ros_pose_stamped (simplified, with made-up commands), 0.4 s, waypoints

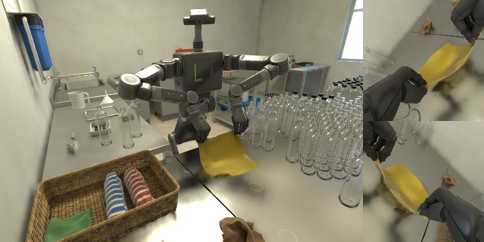R 338 -175 128, -10 -2 -99, 98 17 -10, 0, tips 13 46 125, 22 49 125, 1 51 127, -13 47 122, -28 49 110. L 352 30 128, -10 3 -99, -95 30 10, 0, tips 15 -49 121, 22 -55 126, 4 -54 124, -12 -49 122, -27 -51 109. Base. Camera 1111 -640 604, -84 38 -38, 43 90 -4
right_pose: {position: {x: 0.3382, y: -0.1750, z: 0.1275}, orientation: {x: -0.641, y: -0.766, z: 0.040, w: 0.034}}
right_gripper: {position: 0.0000}
right_thumb: {thumb_x: 0.0127, thumb_y: 0.0458, thumb_z: 0.1246}
right_index: {index_x: 0.0220, index_y: 0.0492, index_z: 0.1253}
right_middle: {middle_x: 0.0012, middle_y: 0.0508, middle_z: 0.1267}
right_ring: {ring_x: -0.0126, ring_y: 0.0473, ring_z: 0.1218}
right_little: {little_x: -0.0278, little_y: 0.0491, little_z: 0.1095}
left_pose: {position: {x: 0.3525, y: 0.0302, z: 0.1282}, orientation: {x: 0.590, y: -0.806, z: -0.040, w: 0.030}}
left_gripper: {position: 0.0000}
left_thumb: {thumb_x: 0.0153, thumb_y: -0.0491, thumb_z: 0.1210}
left_index: {index_x: 0.0224, index_y: -0.0549, index_z: 0.1258}
left_middle: {middle_x: 0.0044, middle_y: -0.0536, middle_z: 0.1240}
left_ring: {ring_x: -0.0124, ring_y: -0.0492, ring_z: 0.1218}
left_little: {little_x: -0.0273, little_y: -0.0512, little_z: 0.1095}
base: {forward: 0.0000, left: 0.0000, turn_left: 0.000}

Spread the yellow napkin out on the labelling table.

right_pose: {position: {x: 0.3383, y: -0.1754, z: 0.1307}, orientation: {x: -0.641, y: -0.766, z: 0.040, w: 0.034}}
right_thumb: {thumb_x: 0.0193, thumb_y: 0.0791, thumb_z: 0.1080}
right_index: {index_x: 0.0188, index_y: 0.0311, index_z: 0.1172}
right_middle: {middle_x: 0.0048, middle_y: 0.0384, middle_z: 0.1204}
right_ring: {ring_x: -0.0126, ring_y: 0.0475, ring_z: 0.1218}
right_little: {little_x: -0.0278, little_y: 0.0495, little_z: 0.1095}
left_pose: {position: {x: 0.3533, y: 0.0307, z: 0.1300}, orientation: {x: 0.589, y: -0.806, z: -0.041, w: 0.031}}
left_gripper: {position: 0.0005}
left_thumb: {thumb_x: 0.0184, thumb_y: -0.0692, thumb_z: 0.1101}
left_index: {index_x: 0.0195, index_y: -0.0374, index_z: 0.1178}
left_middle: {middle_x: 0.0049, middle_y: -0.0479, middle_z: 0.1215}
left_ring: {ring_x: -0.0125, ring_y: -0.0491, ring_z: 0.1218}
left_little: {little_x: -0.0272, little_y: -0.0512, little_z: 0.1095}
